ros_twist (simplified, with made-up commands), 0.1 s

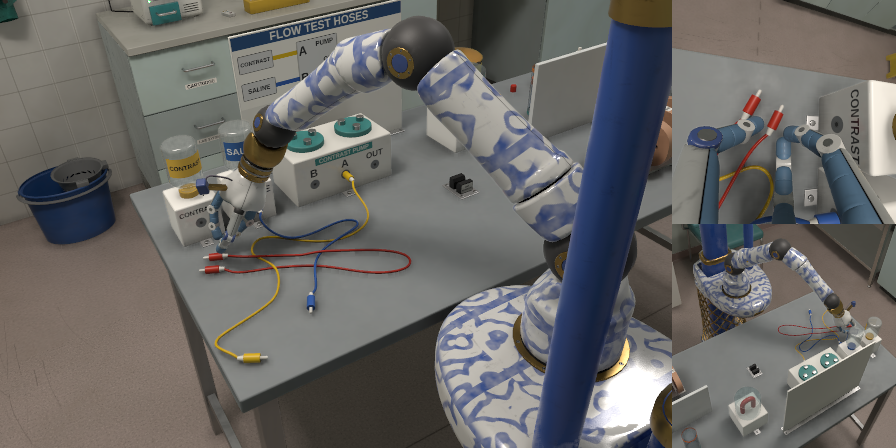R 607 334 46, 20 46 -86, 91 -41 0, 18, tips 0 -34 147, 7 4 147, -8 4 147. Base. Camera -355 570 720, 74 -37 -57, -48 -87 -6

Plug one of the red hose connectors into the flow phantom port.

twist: {linear: {x: 0.002, y: 0.009, z: -0.074}, angular: {x: 0.00, y: 0.00, z: 0.00}}
gripper: {position: 0.018}
thumb: {thumb_x: 0.000, thumb_y: 0.000, thumb_z: 0.000}
index: {index_x: 0.000, index_y: 0.000, index_z: 0.000}
middle: {middle_x: 0.000, middle_y: 0.000, middle_z: 0.000}
cmd_vel: {linear: {x: 0.000, y: 0.000}, angular: {z: 0.00}}
